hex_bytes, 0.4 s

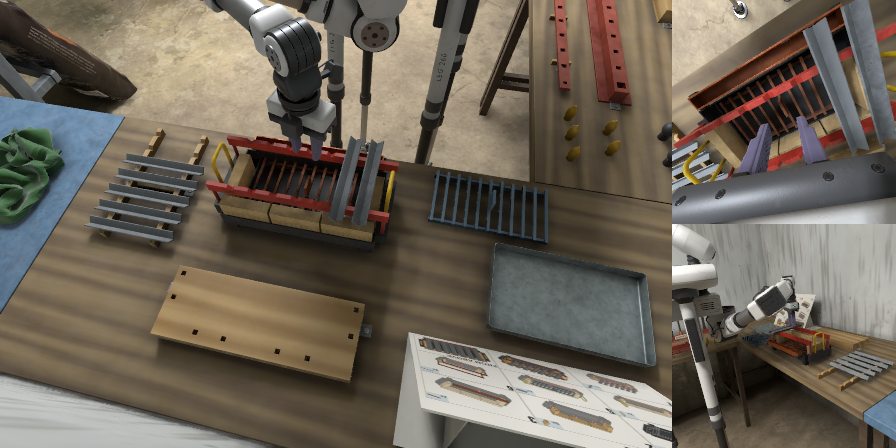R -73 596 487, -1 100 0, 88 0 -47, 33. Base. Camera 770, -2 88 48, 100 3 0

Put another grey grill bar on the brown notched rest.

8C8B478CC7FC801556B28800800800
